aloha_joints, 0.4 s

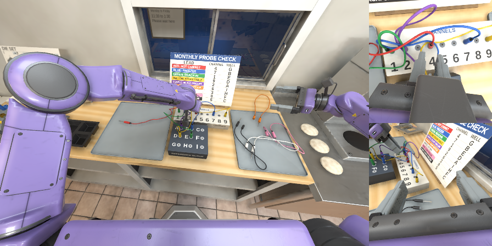R joints 130 83 42 82 11 -71 95, 566 -414 224, 52 81 -28, 85 -46 25, 94. L joints 128 1 44 90 -70 -36 70, 597 -51 122, 52 -24 -82, -41 -91 0, 21. Torso joints 827. Base. Head 0 52. Camera 126 -1 596, 62 0 -78, 0 -100 0
[2.226, 0.017, 0.768, 1.565, -1.227, -0.622, 1.218, 0.23, 2.276, 1.442, 0.729, 1.423, 0.186, -1.230, 1.665, 1.00, 0.827, 0.000, 0.000, 0.000, -0.001, 0.899]

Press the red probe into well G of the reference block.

[2.240, 0.025, 0.771, 1.580, -1.221, -0.627, 1.218, 0.23, 2.276, 1.442, 0.729, 1.423, 0.185, -1.230, 1.665, 1.00, 0.827, 0.000, 0.000, 0.000, -0.001, 0.897]
